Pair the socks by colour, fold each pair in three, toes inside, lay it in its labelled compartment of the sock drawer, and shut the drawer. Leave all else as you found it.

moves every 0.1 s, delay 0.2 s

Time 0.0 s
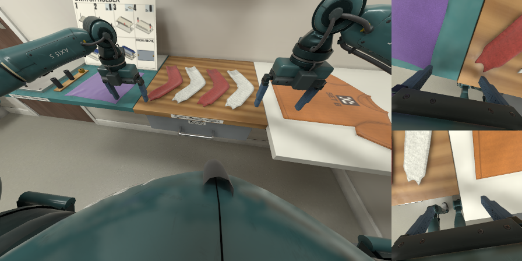C552 R560569326500600499599500488110e616534279 L436585354500600499599500487110e388538298

hold
R500498500 L500498500
R500492500e500492500 L500492500e500492500
R500483500e500483500 L500483500e500483500
R500476500e500477500 L500476500e500478500
R500474500e499476501 L500474500e500477500
R500474500e499476501 L500474500e500476500
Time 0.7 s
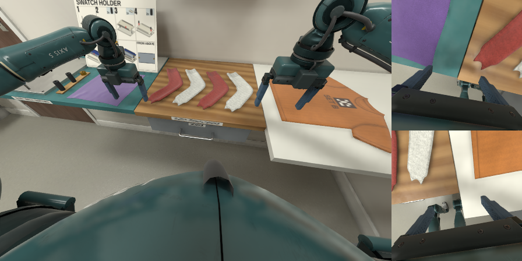C552 R560568326500600499599500488110e615533279 L436584354500600499599500487110e388538298

R500476500e500477500 L500476500e500476500
R500479500e500478500 L500479500e500478500
R500479500e500478500 L500479500e500478500
R500479500e500478500 L500479500e500478500
R500483500e501480499 L500483500e500480500
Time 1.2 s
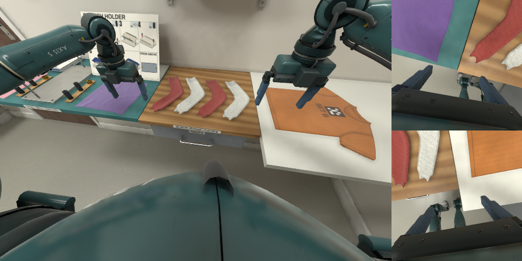C552 R560568326500600499599500488110e615533279 L436583354500600499599500487110e388538298

R500491500e501488499 L500491500e500487500
hold
hold
hold
hold
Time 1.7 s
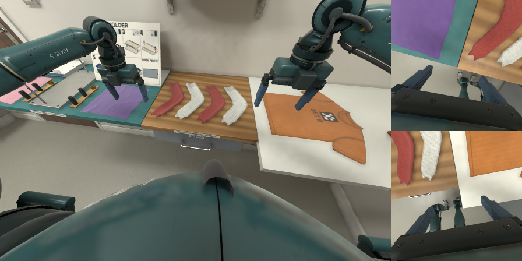C552 R560569326500600499599500488110e616533279 L436585354500600499599500487110e388538298

R499500499500501500460 L502500500500499500460
R496502498500505500460e501496499 L508501501500495499460
R493505496500510500460e500491499 L517502502499490499460
R490507494500515500460e499492500 L524503502498486498460
R488509493500517500460e497499503 L529504502498483498460
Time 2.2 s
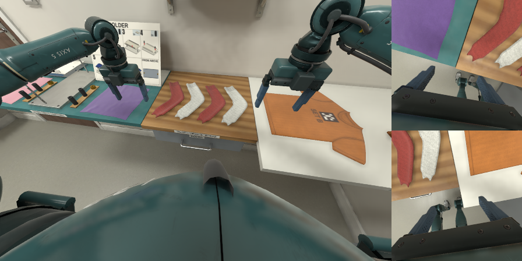C552 R559570325500600499598500480091e616532279 L440585355501600499600499495090e390538300

R487509493500518500460 L531503503498482498460
R487509492500519500460 L532503504498481497460
R487510492500519500464 L531504504498482497465
R486509492500519501500 L531503503499482498500
R487509493500519501500 L531503503499482498500
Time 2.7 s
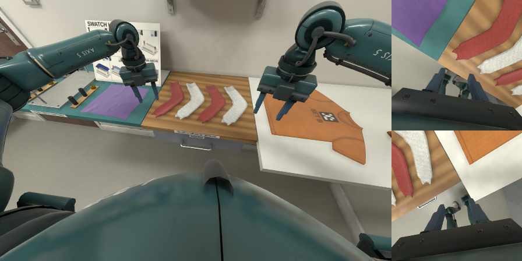C552 R552575321500600499586499449046e614532280 L456587356506600496596496528045e399540307

R487509493500518500500 L531503504498481497500
R487509493500518500500 L531504504498482497500
R486509492501519500500 L531504503498482498500
R487510492501519500500 L531504503498482498500
R487510492500519500500 L531503504498481497500
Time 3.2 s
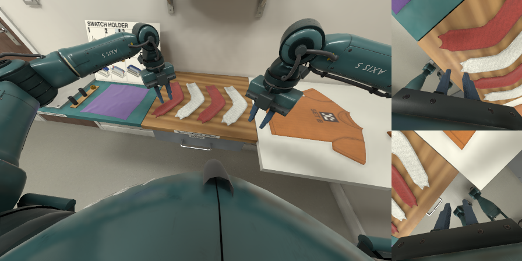C552 R545580317500600500563500422028e612534283 L472589358510599495581494558028e409541313

R487509493500519501500 L531503504499481497500
R487509493500519501500 L531503503499482498500
R487509492500519500500 L531504503498482498500
R487509492500518500500e491498507 L531504504498482497500
R487509492500518500500e494500506 L530504505499482497500
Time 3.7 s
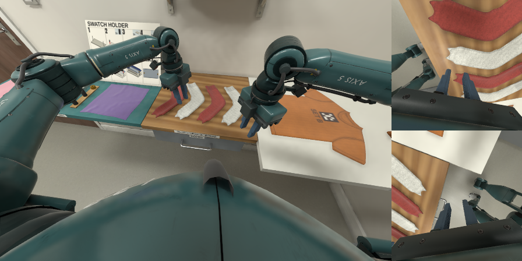C552 R538585312500600500532500405028e608536287 L489591360516599496556494582028e420543318

R487509493500519500500e492502507 L530503504499482498500
R487509493500519500500 L532503504498481498500
R487510493500519501500 L531505503498481498500
R486509492500519501500 L531503504499482497500
R486509491500519500500 L530503504499482497500
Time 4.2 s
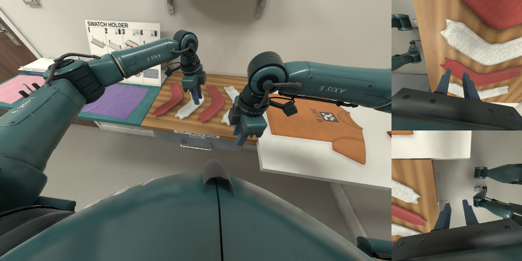C552 R531590308500600500498500400028e604537290 L506593362520598499525496597028e433544320

R487509492500519500500 L531503504498481497500
R487510493500519500500 L531504504498481498500
R487509493500518500500 L530504504499482498500
R487508493501518500500 L529503504499483498500
R490507494501515501500 L523502504499486498500
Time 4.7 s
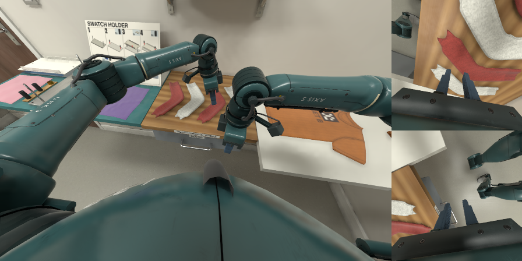C552 R523595304500600500464500407028e598539294 L522595364524597504490498599028e446545320

R493506495500511501500 L518502503499490498500
R496503497 L509501501500494499500
L503500500
R500500500500500500500
hold
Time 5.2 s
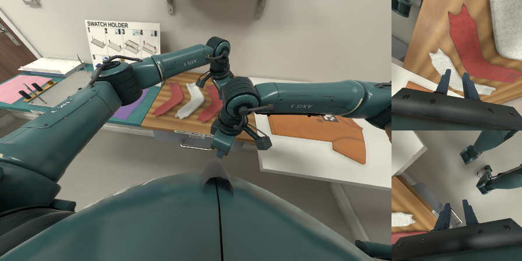C552 R520597302500600500449500414028e595541296 L530596365525597507474500597028e454545320

hold
B507503499
B518508498
B531514496
B542519494
B550523493
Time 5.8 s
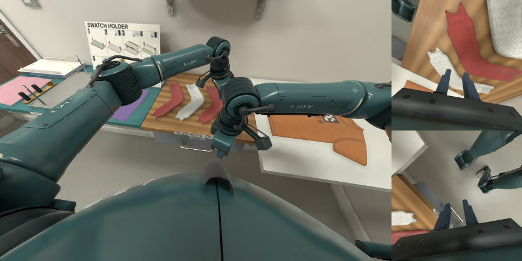C551 R520597302500600500449500414028e595541298 L530595365525597507474499597028e453545322

B556525492
B557526492
B555525492
B551523493
B543519494
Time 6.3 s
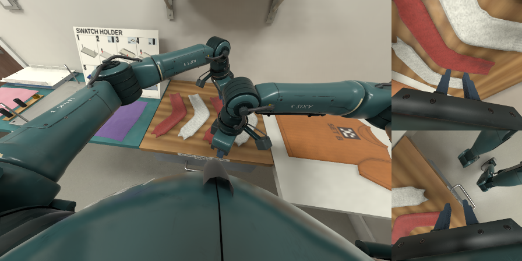C552 R520597302500600500449500414028e595541298 L530596365525597507474500597028e453545323

B532515496
B520509497
hold
L501499499500500500500
hold
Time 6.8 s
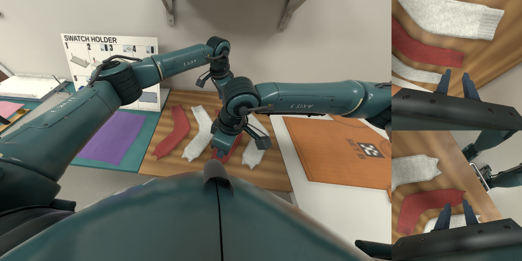C552 R520597302500600500449500414028e596541295 L530596365525597507474500597028e454545319

hold
hold
hold
hold
R499512499 L499513500
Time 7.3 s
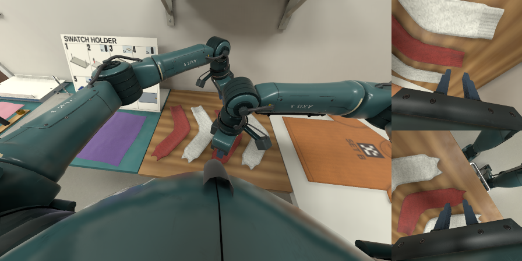C552 R520597302500600500449500414028e596541296 L530596365525597507474500597028e454545320

R498525499 L499526500
R497528499 L498530499
R498524499 L499525499
R499520499 L499520500
R500516499 L500517500
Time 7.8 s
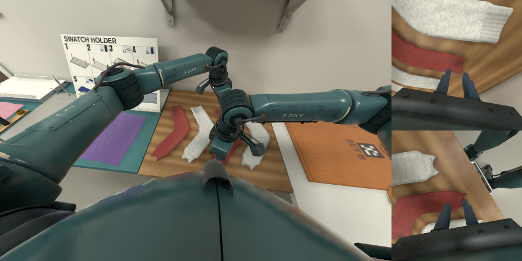C552 R519606302500600500449500414028e594547296 L530605365525597507474500597028e454550319

R500513500 L500515500
R500512500 L500513500
R500510500 L500507500
hold
hold
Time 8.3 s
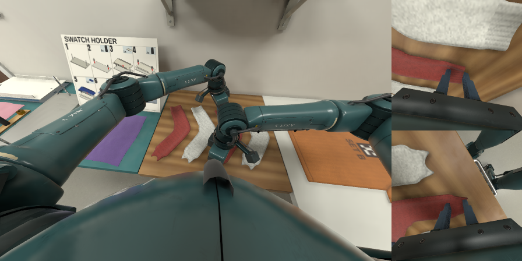C551 R519612302500600501449501414028e594550296 L530612365525596507474499597028e454553319

hold
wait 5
R502508503499500500472 L501506497499500500490
R504506505 L502505495499500500490
R505504507 L502504493499500500490
R505503506 L501503495500500501491
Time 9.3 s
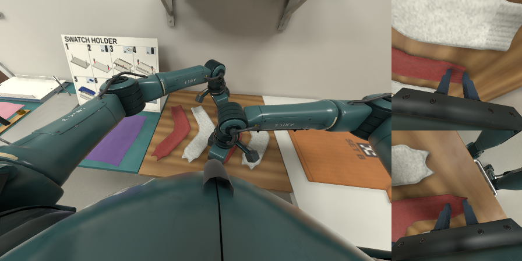C551 R520612302500600500449500414028e595549296 L530612364526596507474500597018e454553319

L501503496500501501491
L500503498499500500495
L500503499499500500495
hold
hold
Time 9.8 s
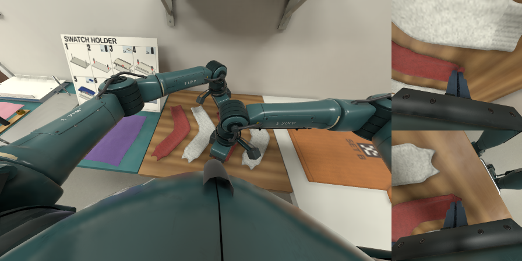C552 R521612304500600500449500414002e595549295 L531612362526596507475500597002e453553319

hold
R498489500500500501500 L497488501500500501500
R494473500500500502500 L493473501500500502500
R488459502501500504500 L488458502500499503500
R481455502502499505500 L481454502500499504500
R470460504503499507500 L469461505500500507500
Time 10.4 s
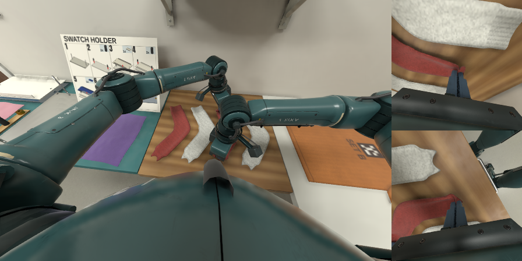C552 R519604304498600501449500414002e595545296 L528604362524597507475499597002e451547320

R459469507503499509500 L457472507499500509500
R450480508503499511500e472494513 L449483508499499509500
R446491508503499512500 L446493508500499509500
R447501508504500512500 L447503508500499510500
R451510508504500511500 L451511508500499509500
